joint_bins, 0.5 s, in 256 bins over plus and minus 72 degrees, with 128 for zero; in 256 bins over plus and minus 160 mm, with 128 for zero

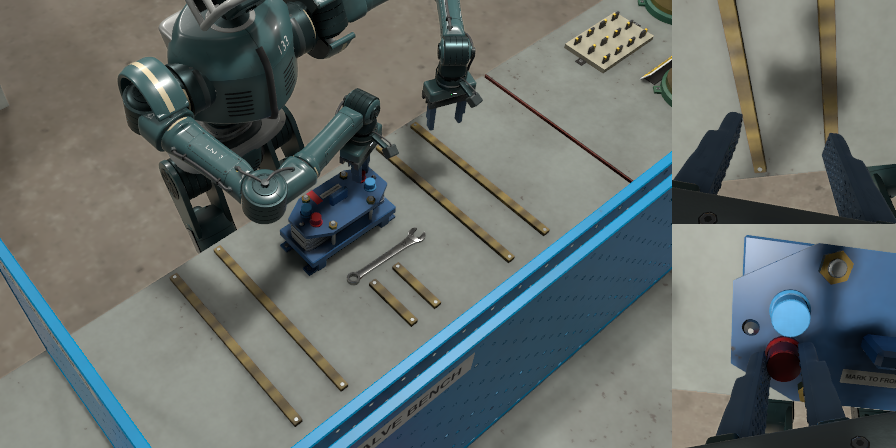R joints 81 -8 -90 97 -99 92 84, 295 128 954, 0 0 -100, 34 -94 0, 23. L joints 114 88 -114 128 90 -89 19, 325 361 992, 0 0 -100, -35 -94 0, 60. Torso joints 426. Base. Camera 1199 -696 2364, -47 39 -80, 64 77 0

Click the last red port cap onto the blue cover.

129 128 129 129 129 128 128 87 128 128 128 128 128 128 128 140 129 128 128 128
